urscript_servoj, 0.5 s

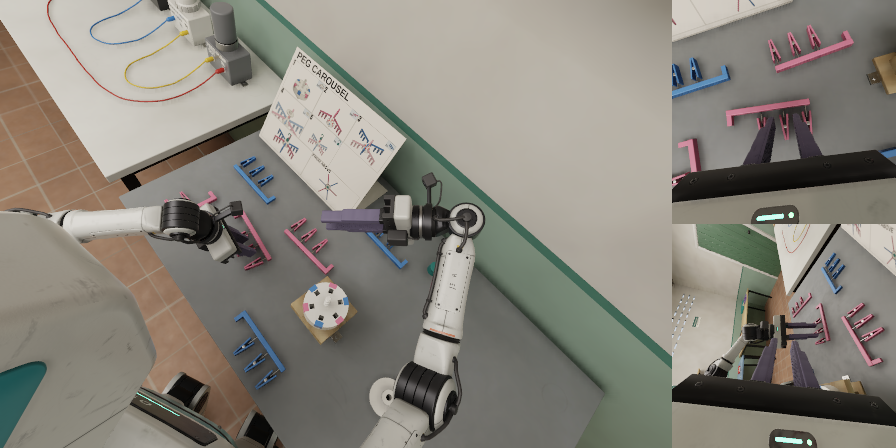R joints 64 24 -30 58 -70 101 12, 540 -86 256, -22 89 -39, 22 -35 -91, 25. L joints 49 38 -61 112 -131 80 30, 493 103 33, 35 -23 -91, -54 -84 0, 33. Torso joints 350. Base. Camera 209 -156 832, 50 8 -86, 40 -90 14
servoj([1.1085, 0.4195, -0.5273, 1.0176, -1.2201, 1.7578, 0.2009]) # right
rq_move(205) # right
servoj([0.8636, 0.6576, -1.0680, 1.9469, -2.2858, 1.3995, 0.5153]) # left
rq_move(188) # left
set_torso([0.350])
set_base([0.000, 0.000, 0.0000])

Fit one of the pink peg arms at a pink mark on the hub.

servoj([0.8495, 0.6370, -1.0836, 1.9010, -2.3113, 1.3644, 0.4999]) # left
rq_move(254) # left
set_base([0.000, 0.000, 0.0003])
